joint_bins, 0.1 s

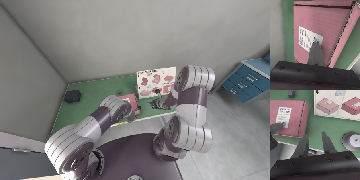R joints 26 -1 47 125 127 33 10, 383 -236 182, 59 20 -78, 33 -94 0, 40. L joints -48 19 67 81 64 -39 73, 427 -33 93, 72 4 -70, -70 -3 -72, 0. Torso joints 815. Base. Head -12 50. Camera 18 -18 827, 63 -13 -77, -21 -98 0

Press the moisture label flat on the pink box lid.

128 128 128 128 128 128 128 109 128 119 127 137 130 129 125 41 128 128 128 128 128 128
